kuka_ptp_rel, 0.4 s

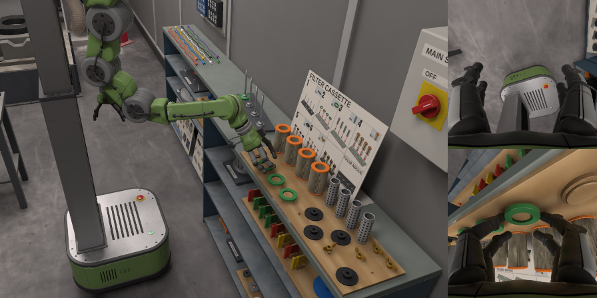R joints 28 -18 48 71 157 76 72, 534 -452 797, 51 -32 -80, 52 85 0, 55, tips 18 -35 147, 18 36 146, -18 28 146, -18 -28 146. L joints 92 -31 33 71 26 -87 92, 73 432 575, 0 0 -100, 93 -36 0, 126, tips 18 74 147, 18 -74 147, -18 -74 147, -18 74 147. Torso joints 676. Base. Camera -39 -1435 1622, 31 76 -57, 93 -36 3

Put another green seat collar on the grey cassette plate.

R: PTP_REL {A1 -0.02, A2 -0.45, A3 1.21, A4 0.78, A5 -0.65, A6 1.90, A7 -0.71}
R: GRIP(38.2)
R: SET_thumb({thumb_x 0.0, thumb_y 7.5, thumb_z -1.1})
R: SET_index({index_x 0.0, index_y -10.7, index_z -2.3})
R: SET_middle({middle_x 0.0, middle_y -10.0, middle_z -1.9})
R: SET_ring({ring_x 0.0, ring_y 10.0, ring_z -1.9})
